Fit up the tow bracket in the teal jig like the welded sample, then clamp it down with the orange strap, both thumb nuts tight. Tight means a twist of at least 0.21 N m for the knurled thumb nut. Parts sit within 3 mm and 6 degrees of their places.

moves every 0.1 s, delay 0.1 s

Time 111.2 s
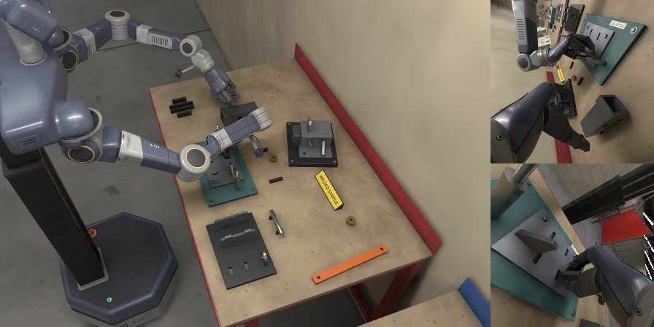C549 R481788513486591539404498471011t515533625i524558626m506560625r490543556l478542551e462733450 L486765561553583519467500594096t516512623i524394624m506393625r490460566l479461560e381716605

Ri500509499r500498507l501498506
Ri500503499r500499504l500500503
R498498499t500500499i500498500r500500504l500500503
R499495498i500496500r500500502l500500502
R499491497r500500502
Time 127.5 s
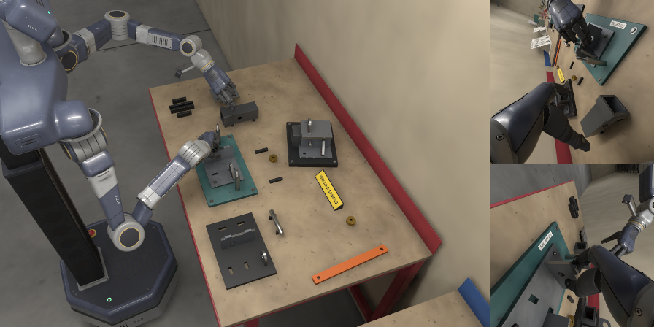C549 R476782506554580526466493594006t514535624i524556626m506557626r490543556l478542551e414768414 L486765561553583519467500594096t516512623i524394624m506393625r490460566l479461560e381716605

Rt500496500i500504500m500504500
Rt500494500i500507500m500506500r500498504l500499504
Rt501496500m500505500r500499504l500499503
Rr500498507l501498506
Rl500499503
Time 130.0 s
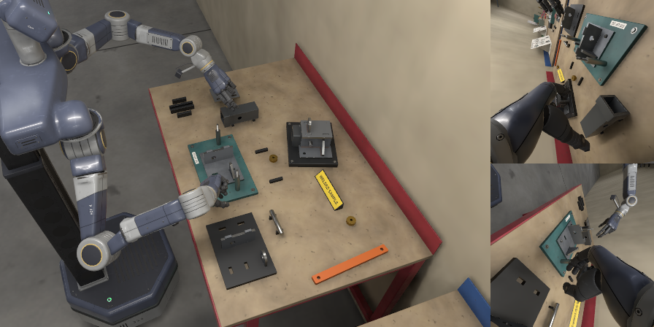C549 R486769442554582519467500594023t515527624i524566626m507566626r490541566l479539560e403756392 L486765561553583519467500594096t516512623i524394624m506393625r490460566l479461560e381716605

R517505458e509486490
R515508462e509487491
R513510468500500500500
R508509480
R503508491499500500500
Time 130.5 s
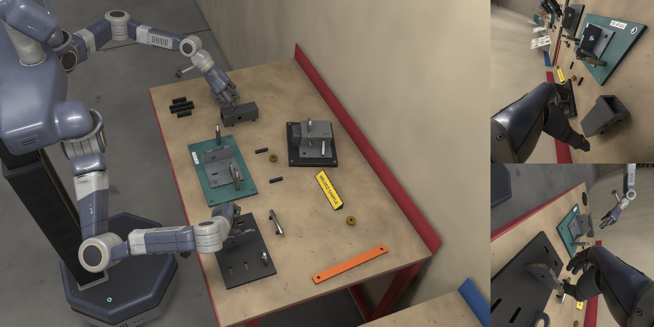C549 R496773420554582520467499594023t515527624i524566626m507566626r490541566l479539560e407750388 L486765561553583519467500594096t516512623i524394624m506393625r490460566l479461560e381716605

R500505498
hold
hold
R498499500
hold
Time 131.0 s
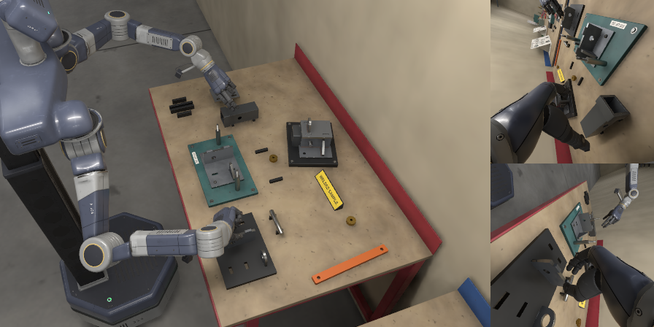C549 R496775420554582519467500594023t515527624i524566626m507566626r490541566l479539560e407750388 L486765561553583519467500594096t516512623i524394624m506393625r490460566l479461560e381716605

hold
hold
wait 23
R499505500
R499512501
R499517501
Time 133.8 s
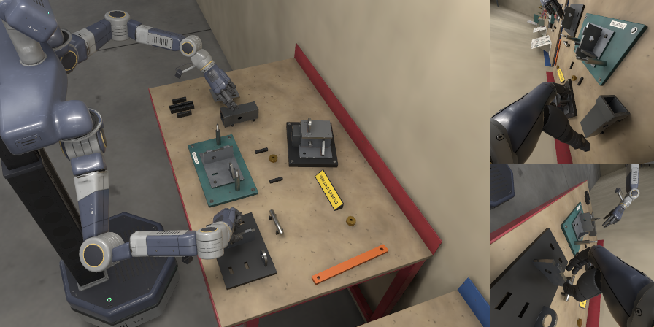C549 R496777420554582519467500594023t515527624i524566626m507566626r490541566l479539560e407750388 L486765561553583519467500594096t516512623i524394624m506393625r490460566l479461560e381716605

R499519500
R499515500500500500500
R499509501
R499504500
hold
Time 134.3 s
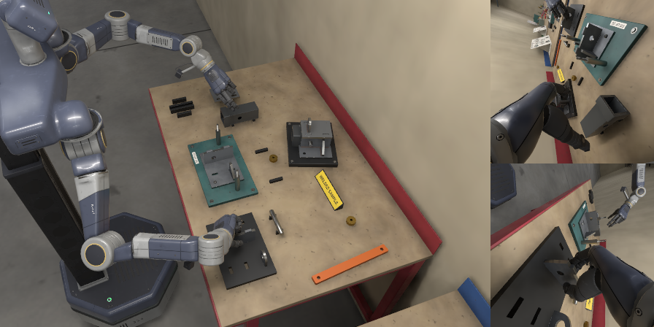C549 R496785420554582519467500594023t515527624i524566626m507566626r490541566l479539560e406754391 L486765561553583519467500594096t516512623i524394624m506393625r490460566l479461560e381716605

hold
Rt500504500i500495500m500495500
Rt500505500i500494500m500494500
Rt500505500i500494500m500494500
Rt500504500i499494499m500494499
Rt500504500i499494499m500494499
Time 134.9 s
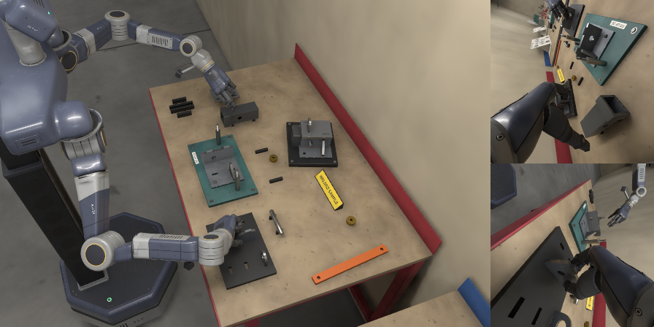C549 R496785420554582519467500594013t515532624i524560626m507560626r490541566l479539560e406754391 L486765561553583519467500594096t516512623i524394624m506393625r490460566l479461560e381716605

Rt500504500i500494500m500494500
Rt500504500m500495500
Rt500501500i500500499m499500500
Rt500507497i499498498m499498498r500500499l500500499
Rt501513495i498495497m499496497r500500497l500500497
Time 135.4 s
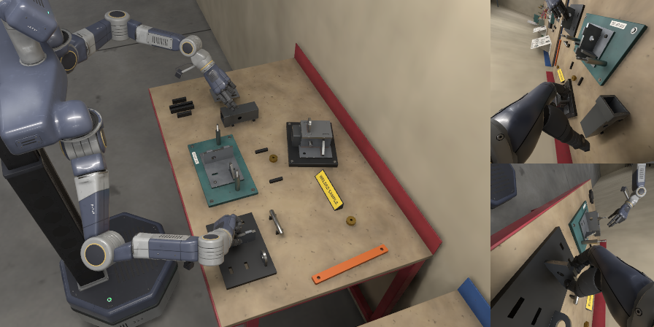C549 R496785420554582519467500594005t515535624i524556625m506555625r490541566l479539559e406754391 L486765561553583519467500594096t516512623i524394624m506393625r490460566l479461560e381716605

Rt502516494i498493497m500493496
Rt501514496r500500497
Rr500500497l501501498
Ri499493498l501501498
Rt501513495r500500497l501501498
Rr500500497l500500498
R498498500
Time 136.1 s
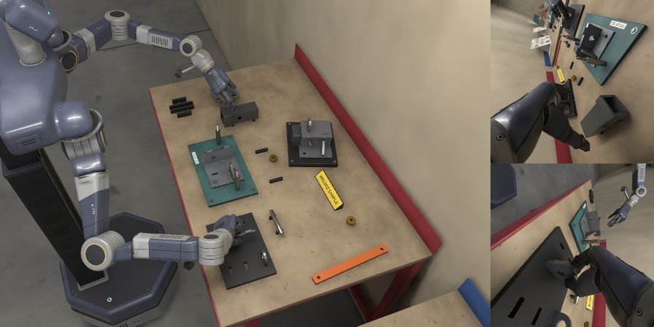C549 R496785420554582519467500594003t515537624i524555625m507555625r490541561l479541555e406754391 L486765561553583519467500594096t516512623i524394624m506393625r490460566l479461560e381716605

R498495500r500501497l500500498e501496496
R498491501
R496483504
R493476508r499501498l500501499
R487476518
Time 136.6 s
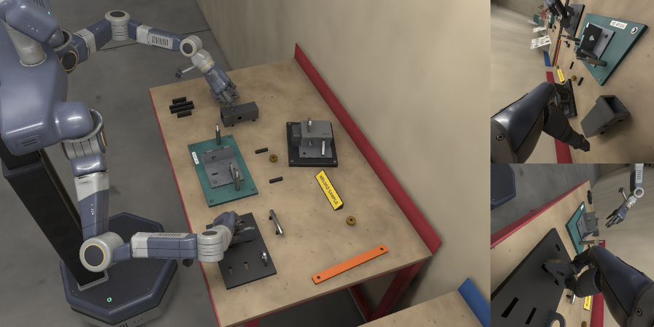C549 R495780421554582519467500594003t516537624i524555625m507555625r490541557l479541552e406753390 L486765560553583519467500594096t516512623i524394624m506393625r490460566l479461560e381716605

R483482529
R480490539e492519517
R478495543e494530532
R477496545e496533539
R477497545e496529540
